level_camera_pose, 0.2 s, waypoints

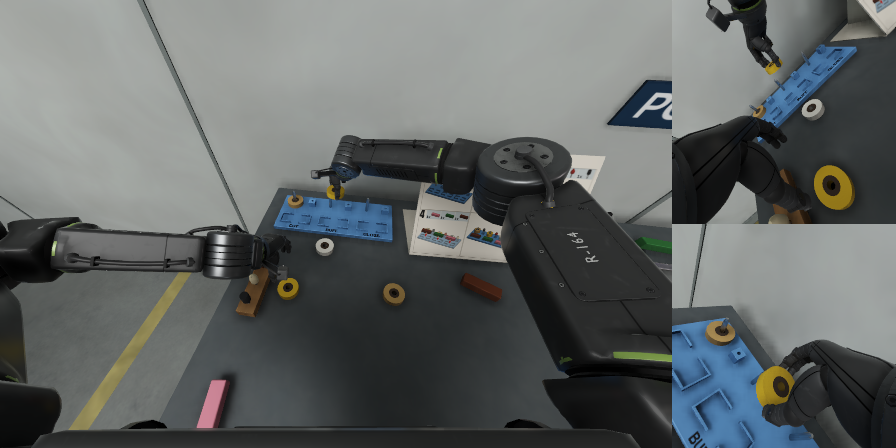R 0 439 530, -2 100 2, -15 -2 99, 45, tips 14 11 104, 20 69 105, 5 69 105, -9 36 47, -18 35 43. L -134 465 291, 0 100 1, -19 1 -98, 68, tips 13 1 105, 20 -80 105, 5 -80 105, -8 -34 55, -18 -32 50. Base. Head 0 48. Camera 558, 0 75 67, 100 0 0
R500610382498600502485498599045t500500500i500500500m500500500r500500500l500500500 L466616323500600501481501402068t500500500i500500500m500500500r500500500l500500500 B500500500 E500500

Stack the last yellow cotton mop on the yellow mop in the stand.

R496614390497600504485496599030t501512499i500494500m500495499 L468623317500600500480500402068l500500499
